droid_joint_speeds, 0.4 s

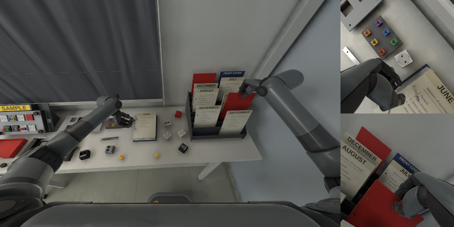R joints 13 60 -5 107 50 -63 20, 616 -408 294, 14 1 -99, 99 5 14, 0, tips 17 40 123, 24 54 125, 6 52 124, -13 51 121. L joints 30 47 -37 79 69 -77 114, 591 269 74, 3 -77 -63, 3 -63 77, 17, tips 17 -28 123, 25 -62 124, 6 -62 124, -14 -61 121. Torso joints 722. Base. Head 0 50. Camera 126 -3 722, 64 0 -77, 0 -100 0

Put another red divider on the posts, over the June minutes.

[0.68, 0.19, -0.06, -0.24, 0.44, -0.62, -0.05, 1.00, 0.000, 0.000, 0.000, 0.000, 0.000, 0.000, 0.000, 0.000, 0.000, 0.000, 0.000, 0.000, -0.11, 0.10, 0.44, 0.03, 0.60, -0.12, -0.33, 0.81, -0.002, 0.011, 0.004, 0.000, -0.013, 0.003, 0.000, -0.008, 0.000, 0.000, -0.020, 0.000, 0.001, 0.000, 0.000, 0.010, 0.00, 0.00]
